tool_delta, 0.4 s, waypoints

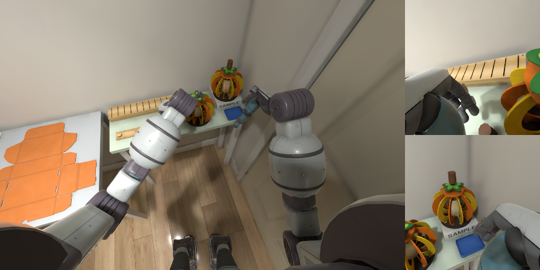R 164 546 433, -47 88 9, 41 12 91, 119, tips 21 -14 152, 30 130 154, 6 130 155. L -149 685 493, 1 100 0, 79 -1 -61, 42, tips 21 -27 153, 33 -90 155, 9 -88 154. Base. Camera 758, 0 86 51, 100 0 0

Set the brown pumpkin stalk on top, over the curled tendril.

R500500500 L498499505501500499496t500497500i500502500m500500500 B500500500
